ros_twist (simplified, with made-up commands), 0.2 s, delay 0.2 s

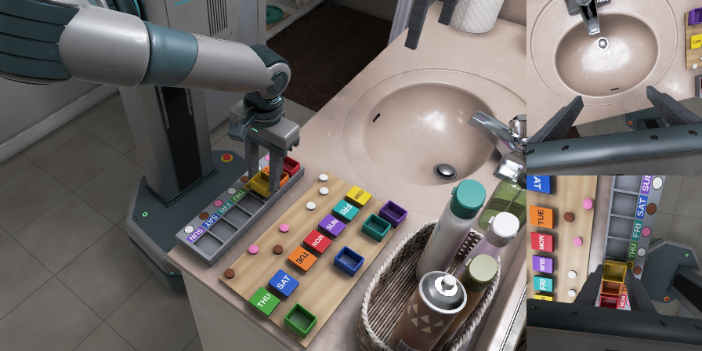R 483 -157 62, 0 0 -100, -99 -10 0, 43. L 550 283 243, 0 0 -100, 0 -100 0, 128. Camera 899 -579 726, -47 48 -74, 71 70 0

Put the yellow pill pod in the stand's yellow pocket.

right_twist: {linear: {x: 0.000, y: -0.001, z: -0.027}, angular: {x: 0.00, y: 0.00, z: 0.00}}
right_gripper: {position: 0.037}
left_twist: {linear: {x: 0.000, y: 0.000, z: 0.000}, angular: {x: 0.00, y: 0.00, z: 0.00}}
left_gripper: {position: 0.128}
